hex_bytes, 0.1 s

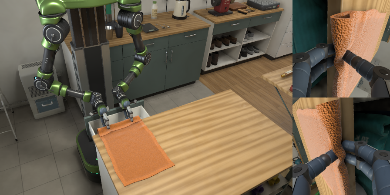R -215 1088 1064, 37 57 -73, -26 82 51, 3, tips 0 -10 143, 12 10 145, -12 11 145. L -71 1089 1135, 37 56 -74, 26 -83 -50, 2, tips 0 9 144, 12 -9 146, -12 -11 145. Base. Camera 1901, 1 62 78, 100 -2 0

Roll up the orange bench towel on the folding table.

8007DE7FA7398007FFFFF8008008008008008008008008008008207F68C98007FEFFF800800800800800800800800800800800800
